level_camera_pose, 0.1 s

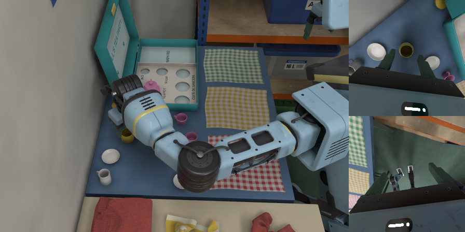R 547 782 1117, 0 100 0, 90 0 43, 110. L -154 886 733, -11 98 14, 74 -1 68, 60. Base. Camera 948, 0 75 66, 100 0 0
R637696529500600500590500543110 L462721433489598514574499568060 B500500500

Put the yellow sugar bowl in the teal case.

L461723433
